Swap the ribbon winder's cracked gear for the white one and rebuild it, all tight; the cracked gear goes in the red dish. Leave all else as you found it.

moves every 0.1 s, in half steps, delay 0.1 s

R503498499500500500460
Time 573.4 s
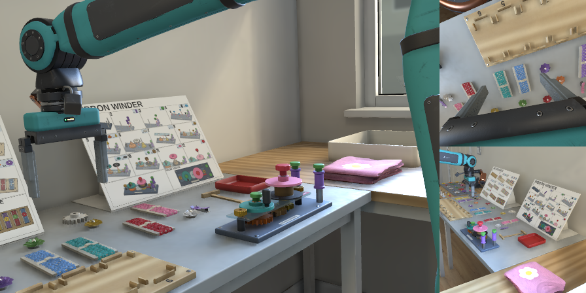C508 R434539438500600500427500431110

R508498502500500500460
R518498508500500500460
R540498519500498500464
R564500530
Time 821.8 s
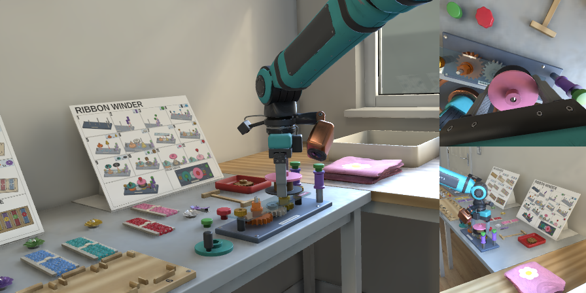C508 R531561498500600500520500598081

R501510498
R501510498
hold
hold
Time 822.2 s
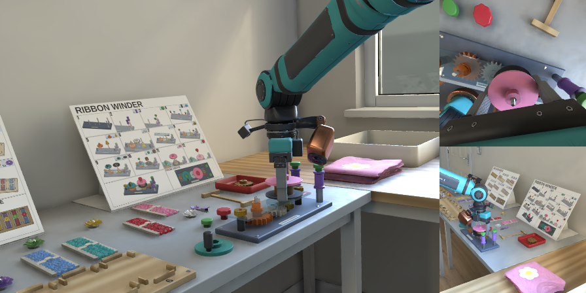C508 R531563498500600500520500598081

hold
R499498497500500500517
hold
hold
R501498498
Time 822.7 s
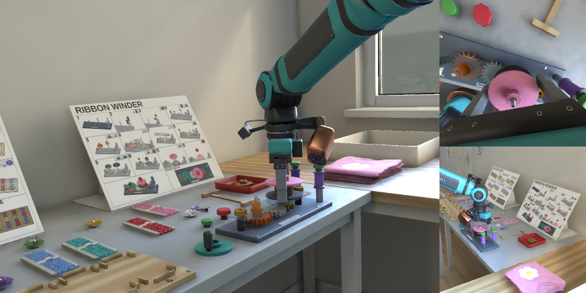C508 R531563498500600500520500598098

R501496498
R501484498
R501468498
R499438497502496501500
R492416498500486500500
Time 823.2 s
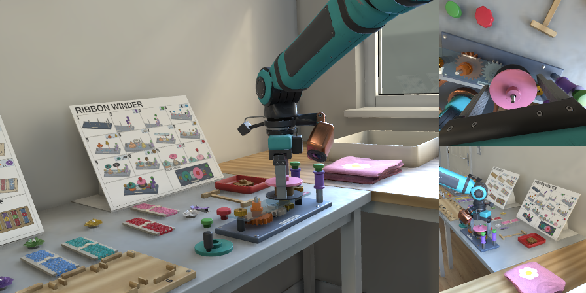C508 R531559498500600500520500598098

R475418499500458500500
R459442498500430500500
R446476498500406500500
R442498499500396500460
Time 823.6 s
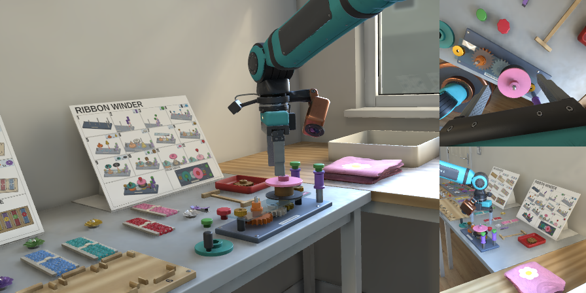C508 R525548498500600500484500599098

R439516500500392500460
R437522499499392502460
R437524499499390502471
R437524499501390503500
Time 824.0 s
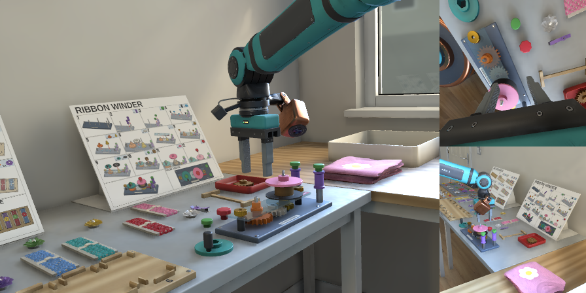C508 R514551499500600499426501567058

R437524499502390501500
R438528497502392501500
R440538498500396500500
R446546500499402502500
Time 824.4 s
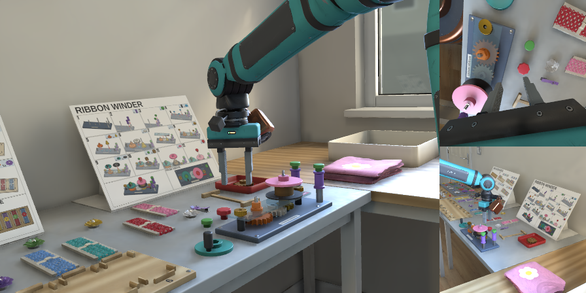C508 R503557499500600500400500506044

R461548498499430502500
R477540499501458503500
R492522498502484501500
hold
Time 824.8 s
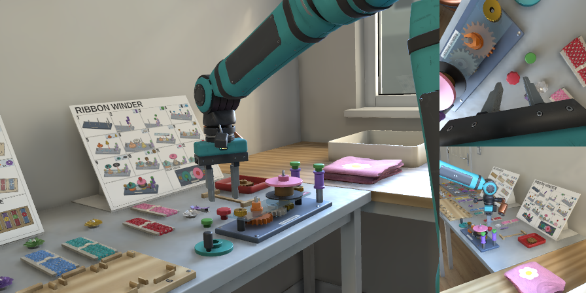C508 R498564499500600500404500473044

hold
hold
R501506498
R501514498
R501524498
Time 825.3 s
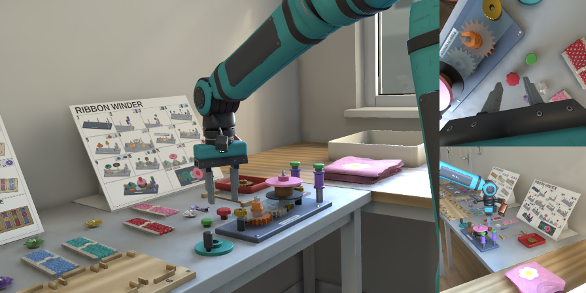C508 R498565499500600500404500473044

R501528498
R501526498
R501520498
R501512498
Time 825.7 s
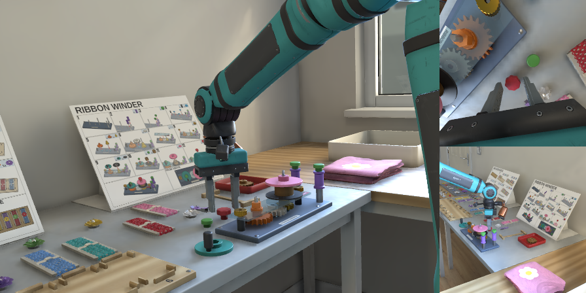C508 R498570499500600500404500473044

hold
hold
R501496498500500500460
R501496498500500500460
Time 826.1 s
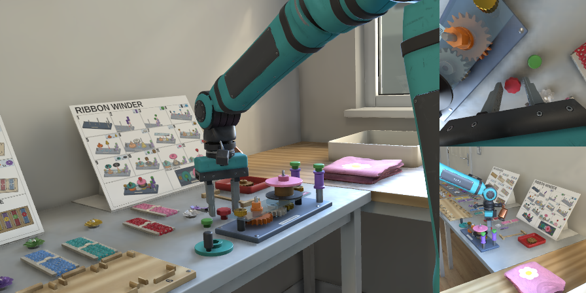C508 R498572499500600500404500473044

R501496498500500500467
hold
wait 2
R501486498500498500500
R503472497500494500500
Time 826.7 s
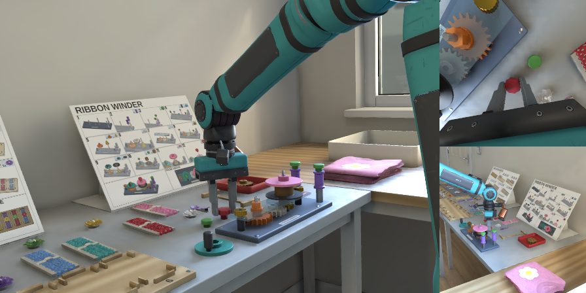C508 R498571499500600500404500472030

R516446497500480500500
R530426497500460500500
R549420498500434500500
R561426498500414500500
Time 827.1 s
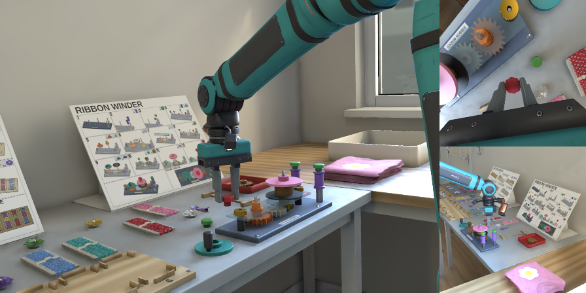C508 R502560499500600500412500452030

R570438497500404500500
R572444497500400500500
R572446497500398500500
R572448497500398500500
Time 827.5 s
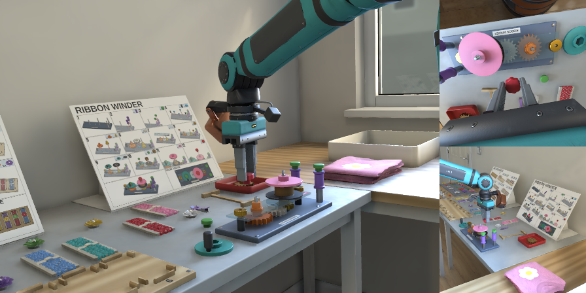C508 R515550498500600500455500411030

R572450497500398500500
R570456497500400500500
R564470497501410498500
R554488496501424498500
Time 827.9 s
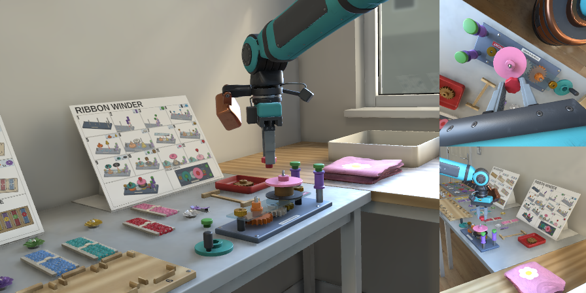C508 R526543498499600500508500400030

R537506497501450498500
R518516497500474500500
R507514498
R501506498
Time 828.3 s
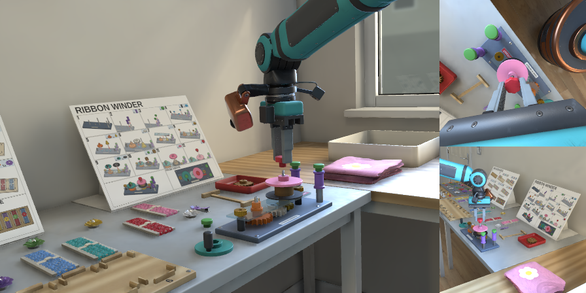C508 R532545498500600500537500407030

hold
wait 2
R501500498
hold
R501504498
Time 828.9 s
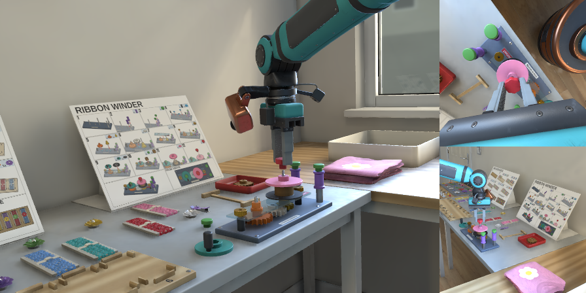C508 R532545498500600500537500407030

R501508498
R501512498
R501510498
R499506497
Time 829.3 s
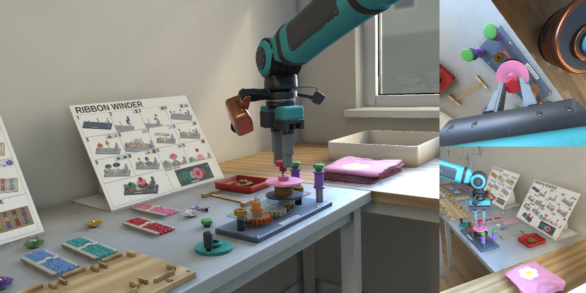C508 R532547498500600500537500407030

hold
hold
R501500498500544500500
R501500498500590500500
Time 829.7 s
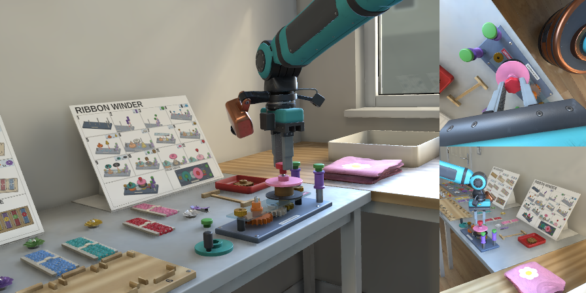C508 R532548498500600500536500407030

R501500498500624500500
R501500498500632500500
R501500498500634500500
R501500498500634500500
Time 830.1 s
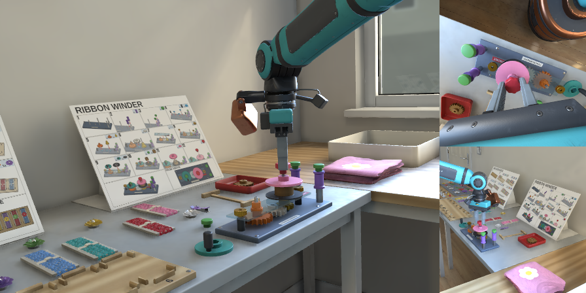C508 R532548498500600500465500406030

R501500498500634500500
R500500500500634500500
R500500500500634500500
R500500500500632500500
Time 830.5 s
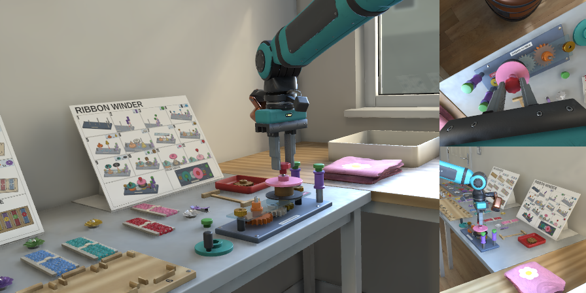C508 R532548498500600500408500462030

R500500500500632500500
R500500500500634500500
R500500500500634500500
R500500500500634500500
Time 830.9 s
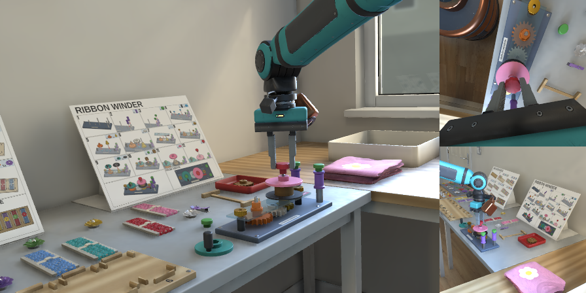C508 R532548498500600500409500541030

R500500500500634500500
R501500498502634501500
R501500498500632500500
R501500498500632500500
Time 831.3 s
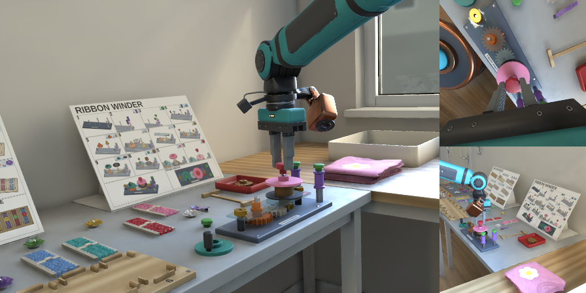C508 R532548498500600500468500595030

R503500499500634500500
R503500499500634500500
R501500498500628500500
R501500498500598500500
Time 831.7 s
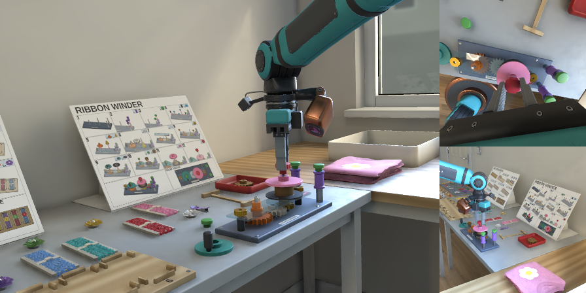C508 R532548498500600500538500593030

R501500498500564500500
R501500498500532500500
R501500498500514500513
hold
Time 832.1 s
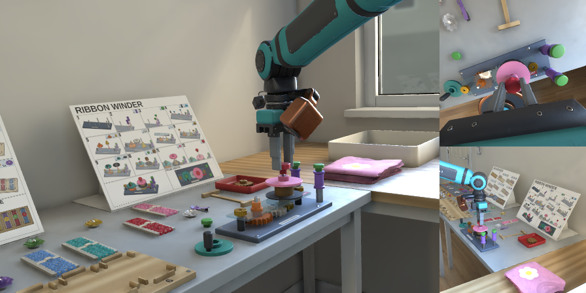C508 R532548498500600500576500565032

hold
hold
R501496498500492500500
R501496498500454500500
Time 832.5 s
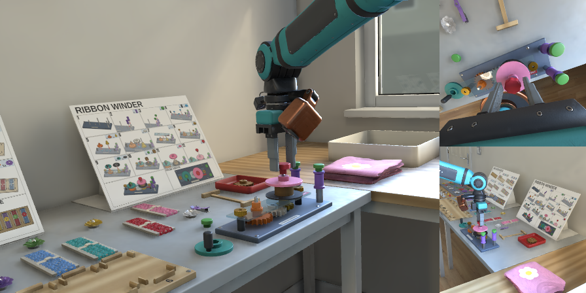C508 R532548498500600500577500564043

R501498498500412500500
R501498498502382501500
R501498498502370501500
R501496498502368501500
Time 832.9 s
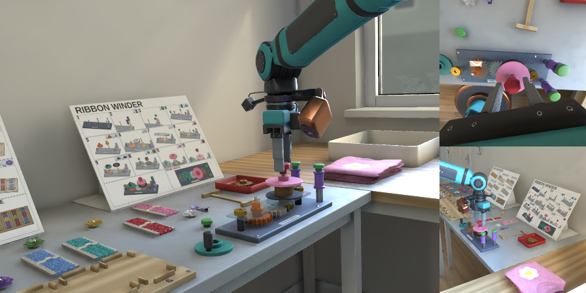C508 R532548498499600500534500594043

R501496498501368498500
R501498498501368498500
R499498496501368498500
R499498496500370500500
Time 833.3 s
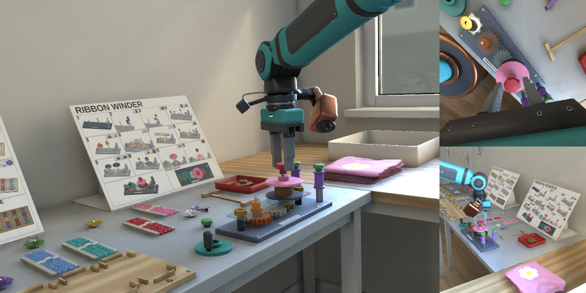C508 R532548498500600500445500584043

R501496496502370501500
R501496498502370501500
R501498498502368501500
R501498498500368500500
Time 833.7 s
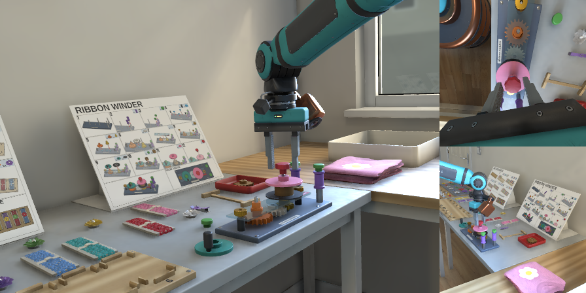C508 R532548498500600500402500518043

R501498498500368500500
R501496498500368500500
R501496498500368500500
R501498498500368500500
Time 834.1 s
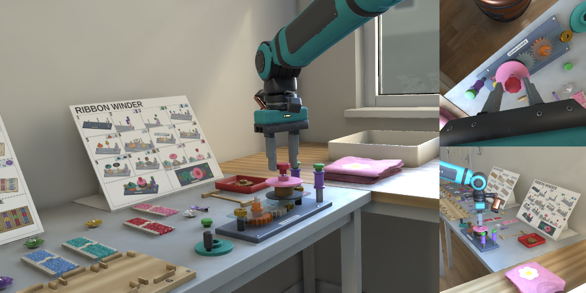C508 R532548498500600500419500441043

R501498498500370500500
R499498497500370500500
R499496497499370502500
R501498498499368502500
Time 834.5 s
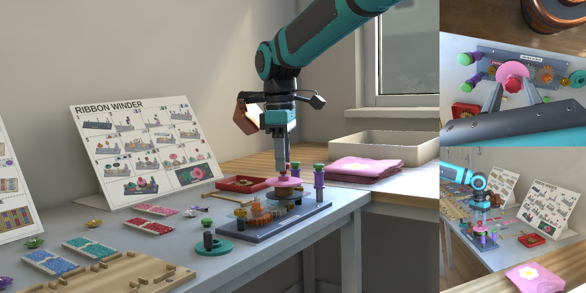C508 R532548498500600500487500401043

R501498498500368500500
R501498498500368500500
R501496498500368500500
R501496498500368500500
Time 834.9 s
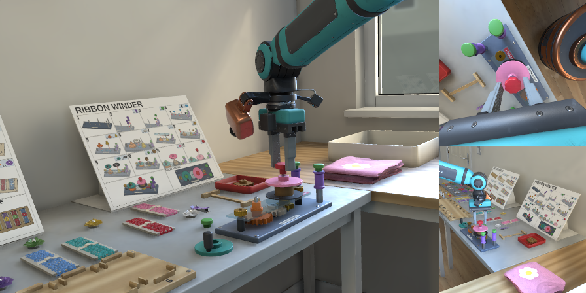C508 R532548498500600500564500423043

R501498498500370500500
R499498497500388500500
R501498498500414500500
R501498498500448500500
